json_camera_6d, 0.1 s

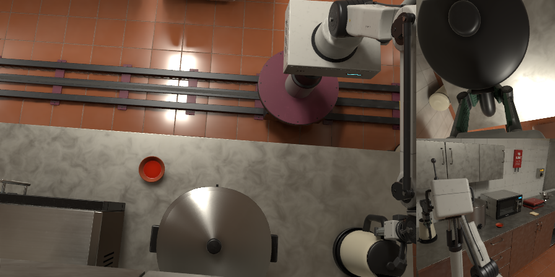R 556 307 1159, -1 30 95, -99 -14 3, 4. Base. Camera 1378, -1 -20 -98
{"arm": {"position": [0.556, 0.307, 1.159], "rotation": [-0.141, 0.943, -0.301, -0.990, -0.137, 0.034], "gripper": 0.004}, "base": [0.000, 0.000, 0.000]}

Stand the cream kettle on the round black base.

{"arm": {"position": [0.556, 0.307, 1.164], "rotation": [-0.141, 0.932, -0.334, -0.990, -0.136, 0.039], "gripper": 0.000}, "base": [0.000, 0.000, 0.000]}
